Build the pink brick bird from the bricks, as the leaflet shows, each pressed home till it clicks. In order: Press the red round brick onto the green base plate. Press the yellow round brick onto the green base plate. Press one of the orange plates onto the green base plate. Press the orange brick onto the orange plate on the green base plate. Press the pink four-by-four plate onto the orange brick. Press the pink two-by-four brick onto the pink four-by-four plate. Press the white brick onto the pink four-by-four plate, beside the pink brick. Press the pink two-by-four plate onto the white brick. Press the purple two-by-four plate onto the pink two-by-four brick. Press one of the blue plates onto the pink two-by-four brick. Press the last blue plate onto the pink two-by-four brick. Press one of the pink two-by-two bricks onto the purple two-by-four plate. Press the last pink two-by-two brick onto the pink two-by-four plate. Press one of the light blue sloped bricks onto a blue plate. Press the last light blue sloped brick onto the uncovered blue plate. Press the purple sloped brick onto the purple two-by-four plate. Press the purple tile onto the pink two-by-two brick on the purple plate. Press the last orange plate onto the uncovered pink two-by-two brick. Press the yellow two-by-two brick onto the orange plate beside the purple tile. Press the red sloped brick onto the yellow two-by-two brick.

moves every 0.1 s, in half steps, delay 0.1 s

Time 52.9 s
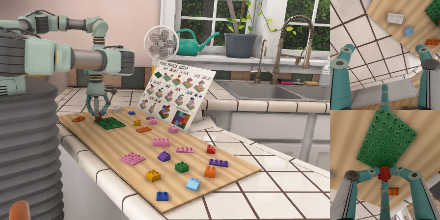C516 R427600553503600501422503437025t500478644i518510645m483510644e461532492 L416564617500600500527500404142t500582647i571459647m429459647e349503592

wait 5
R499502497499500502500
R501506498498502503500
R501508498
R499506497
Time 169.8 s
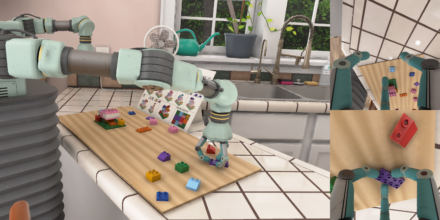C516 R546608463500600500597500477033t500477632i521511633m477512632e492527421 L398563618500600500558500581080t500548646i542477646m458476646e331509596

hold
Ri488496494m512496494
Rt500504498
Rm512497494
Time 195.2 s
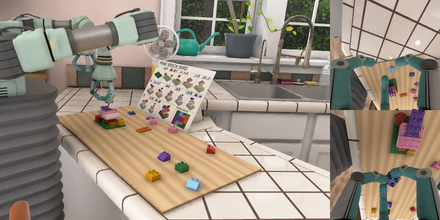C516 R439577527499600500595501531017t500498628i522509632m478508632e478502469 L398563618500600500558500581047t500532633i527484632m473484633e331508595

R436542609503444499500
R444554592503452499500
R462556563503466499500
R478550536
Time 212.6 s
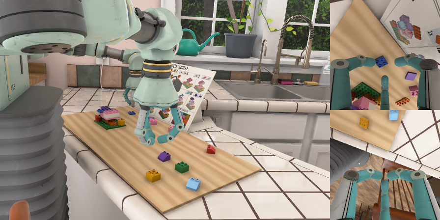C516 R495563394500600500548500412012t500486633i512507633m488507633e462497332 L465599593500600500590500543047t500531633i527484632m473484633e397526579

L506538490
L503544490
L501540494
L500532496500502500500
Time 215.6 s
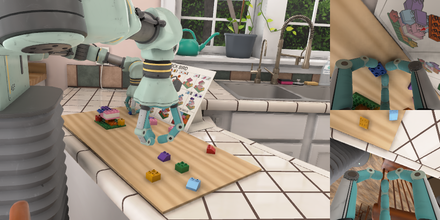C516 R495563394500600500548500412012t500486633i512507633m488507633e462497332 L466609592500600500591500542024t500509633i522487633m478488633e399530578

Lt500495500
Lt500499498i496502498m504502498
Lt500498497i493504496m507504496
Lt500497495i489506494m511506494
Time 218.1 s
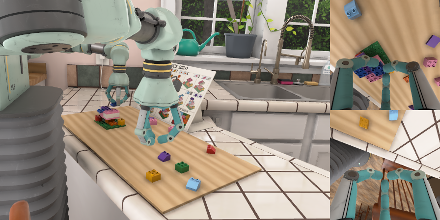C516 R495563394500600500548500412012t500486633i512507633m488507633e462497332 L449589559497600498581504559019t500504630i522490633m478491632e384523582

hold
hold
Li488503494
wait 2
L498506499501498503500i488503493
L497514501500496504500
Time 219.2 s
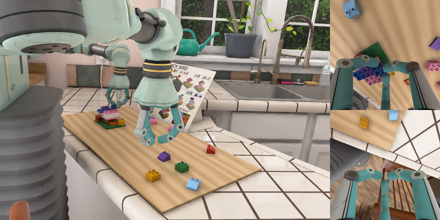C516 R495563393500600500548500412012t500486633i512507633m488507633e462497332 L449593560495600498580505560019t500504630i522490633m478490632e385525582

L499506495
L498504496i487502493
hold
L498502499
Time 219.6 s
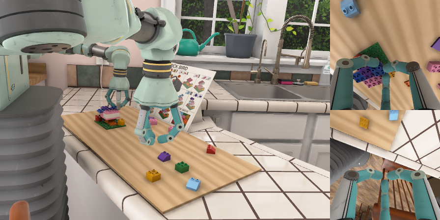C516 R495563394500600500548500412012t500486633i512507633m488507633e462497332 L449594560495600498580505560019t500504630i522490632m478490632e385525582

hold
hold
hold
hold
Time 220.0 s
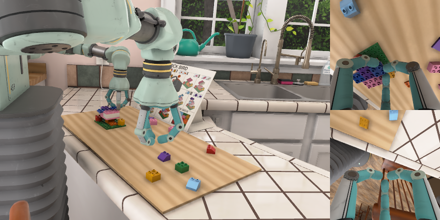C516 R495563393500600500548500412012t500486633i512507633m488507633e462497332 L449594560495600497580506560019t500504631i522490632m478491632e385525582

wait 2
Lt500499499i493501497m507501497
L499498497t500500499i499500500m501500500
Lt500502500i501499500m499499500
Lt500503500i503498500m497498500
Lt500505501i504498500m496498500
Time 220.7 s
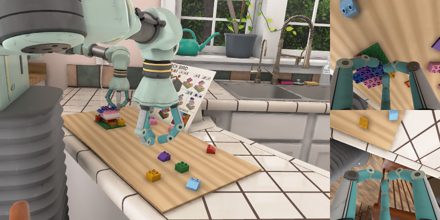C516 R495563394500600500548500412012t500486633i512507633m488507633e462497332 L449594560495600497580506560021t500505630i523490632m478490632e386525582

L498496499t500513501i507495502m493495501
Lt500519502i505496502
L498496499i501497500m497496500
Li497500499m499496500
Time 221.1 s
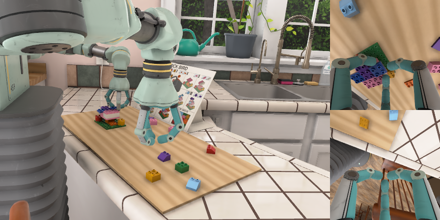C516 R495563393500600500548500412012t500486633i512507633m488507633e462497332 L449594560495600498580505560041t500521632i529485634m472487633e386525582

Li495501499
L500496500i495502499m500497500
L502496501
L505496503i498501500
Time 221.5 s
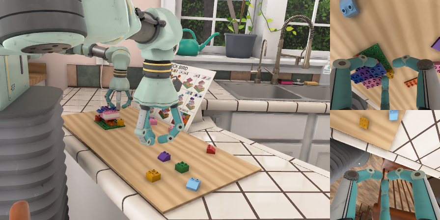C516 R495563393500600500548500412012t500486633i512507633m488507633e462497332 L449594560495600498580505560042t500526633i524486633m472483633e386525582

L509494505
L509492505m502502500
L509490505m504504500
L505486503m505504500
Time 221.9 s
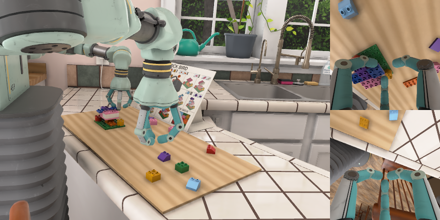C516 R495563393500600500548500412012t500486633i512507633m488507633e462497332 L451594561495600498580505560041t500526633i523487633m472483633e387525582

L503482502
L502474501
L500468500
L498470499
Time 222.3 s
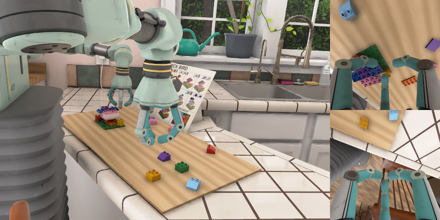C516 R495563393500600500548500412012t500486633i512507633m488507633e462497332 L452591561495600498580505560037t500526633i523487633m477486633e387524582

hold
hold
hold
L498496499
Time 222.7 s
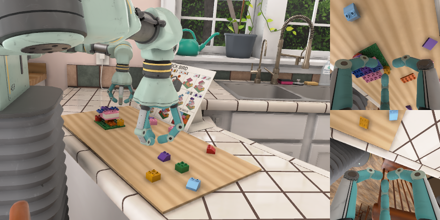C516 R495563393500600500548500412012t500486633i512507633m488507633e462497332 L452588561495600498580505560037t500526633i523487633m477487633e387523582

hold
Lt500497500i496502500m504502500
L493496496501502498500t500489500i489506500m510506500
L487496490502502497500t500489500m511506500
L475496480505504491500t500491500i495503500m505503500
L466498472506504490500t500498500i497502500m504502500
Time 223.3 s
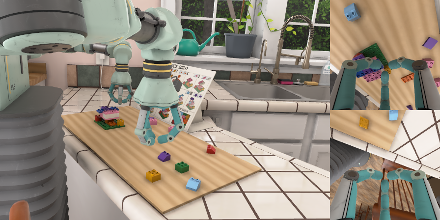C516 R495563394500600500548500412012t500486633i512507633m488507633e462497332 L450588560497600499581504559016t500515633i514492633m486492633e385523582

L462502470507506488500t500501500i499501500m501501500
L466506472506504490500t500501499i495503498m505503498
L475510480505504491500t500499500i499500500m501501500
L485510486t500498499i497501498m503502498
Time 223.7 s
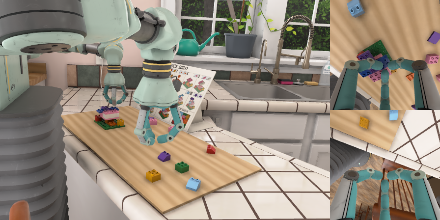C516 R495563393500600500548500412012t500486633i512507633m488507633e462497332 L445589556503600502582496557011t500516632i511494632m489494632e379524583

L492514493t500498500i501499500m499499500
L496516495t500499500
L497518498
L497516498
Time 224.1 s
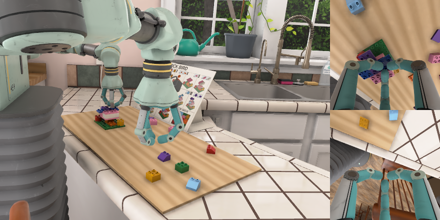C516 R495563393500600500548500412012t500486633i512507633m488507633e462497332 L444592555504600503582495556011t500514632i511493632m488493632e379525583

L497514498
L497514498i501500501m499500501
hold
Li501500502m499500502
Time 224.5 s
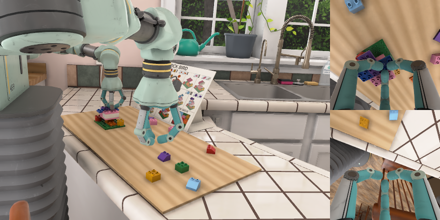C516 R495563393500600500548500412012t500486633i512507633m488507633e462497332 L444593555504600503582495557010t500513632i512494631m489494631e379525583

L498502499i501499503m498499503
L500496500t500501501
L499490502e506490501
L502486501i502499503m498499503
L500486500i502499502m498499502
Li501500500
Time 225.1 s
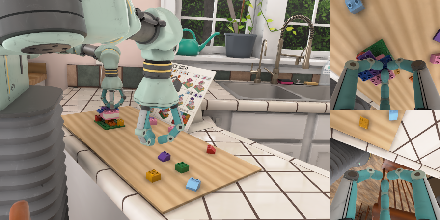C516 R495563394500600500548500412012t500486633i512507633m488507633e462497332 L445592555504600503582495556013t500514633i512493634m487493634e379524583

Li500500499m500500499
Li499500499m501500499
Li499500499
Lm501500499
L498488499
L498474499
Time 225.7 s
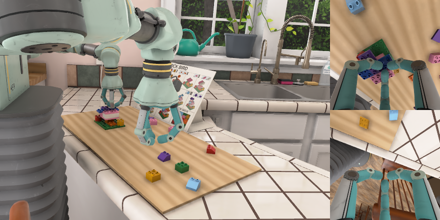C516 R495563393500600500548500412012t500486633i512507633m488507633e462497332 L445591555504600503582495556013t500514633i512493633m488493633e379524583

L499462497
L498458496
L498466496
hold
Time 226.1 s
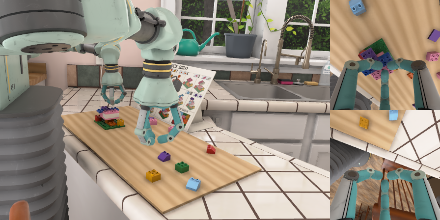C516 R495563393500600500548500412012t500486633i512507633m488507633e462497332 L445586555504600503582495556013t500514633i512493633m488493633e378522583

hold
hold
hold
Lt500502502i502499502m498499502
Lt500516511i515492511m485492511
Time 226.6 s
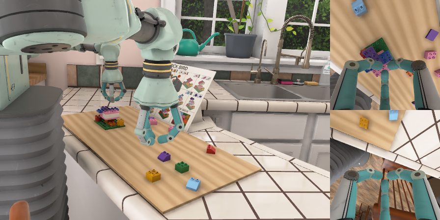C516 R495563393500600500548500412012t500486633i512507633m488507633e462497332 L444585555504600503582495556013t500515633i512493633m488493633e378522583

Lt500539516i536479517m464479517
Lt500556512i547473513m453473513
Lt500550503i542476504m458476504
Li528484497m472484497
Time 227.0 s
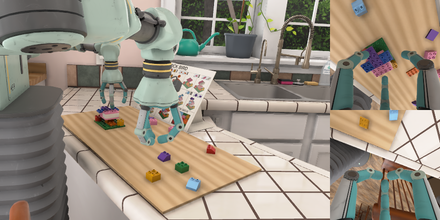C516 R495563393500600500548500412012t500486633i512507633m488507633e462497332 L444585555504600503582495556118t500569650i557467650m443467650e378522583

Lt500513497
hold
hold
L510482499500502500500t500488500i494504500m506504500
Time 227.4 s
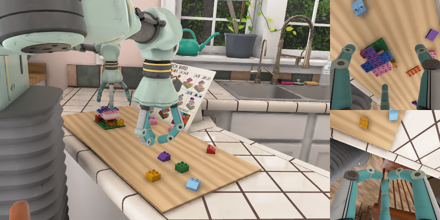C516 R495563393500600500548500412012t500486633i512507633m488507633e462497332 L444585555504600503582495556142t500582647i570459647m430459647e378522583

L526472499500506500500t500485500i490506500m510506500
L564470499499516502500i491505499
L600480497501526503500t500493499i492504499m508505499
L629498496500534504500i491505499m509505499
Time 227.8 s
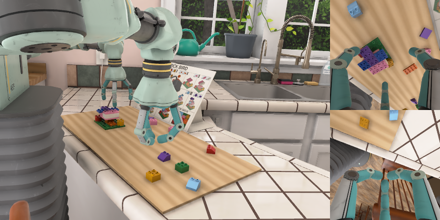C516 R495563393500600500548500412012t500486633i512507633m488507633e462497332 L452581555503600502586496551120t500566647i559466647m441466647e386521582

L642516497500538504500t500496500i490506500m509505500
L642534497498538503500t500495500i490506500m510506500
R497498498 L638546497499536502500t500493500i490506500m511506500
L623556498500534500500t500492500i490506500m510506500
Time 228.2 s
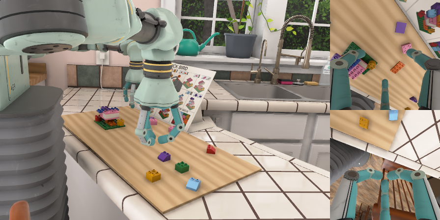C516 R496563393500600500548500412012t500486633i512507633m488507633e462497332 L476586555500600501595499532097t500560646i548473647m453473647e408521575

L604562498500528500500t500492500i490506500m510506500
L571558499500520500500t500492500i490506500m510506500
L542548500t500492500i490506500m510506500
L517528499t500492500i490506500m511506500
